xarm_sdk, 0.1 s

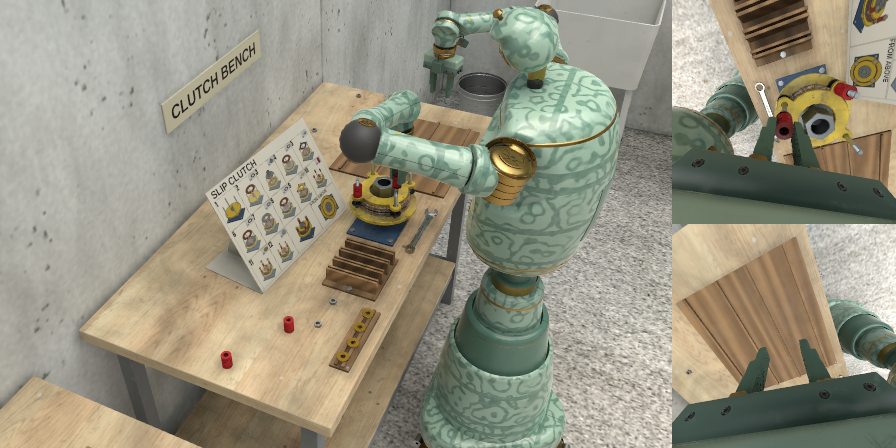R 369 -390 216, 0 0 -100, -98 20 0, 43. L 338 72 200, 0 -1 -100, 86 -51 0, 22. Base. Camera -143 1514 1273, 32 -70 -63, -91 -41 -1
right.set_servo_cartesian([369.4, -389.9, 216.2, 180.0, 0.0, -101.4])
right.set_gripper_position(331)
left.set_servo_cartesian([338.3, 71.8, 199.7, 179.9, 0.4, 59.6])
left.set_gripper_position(171)
base.move(0.0, 0.0, 0.0)

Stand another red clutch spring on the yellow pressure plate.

right.set_servo_cartesian([369.3, -390.1, 216.2, 180.0, 0.0, -101.4])
left.set_servo_cartesian([338.7, 71.6, 196.4, 179.9, 0.4, 59.6])
left.set_gripper_position(1)
base.move(0.0, 0.1, 0.0)
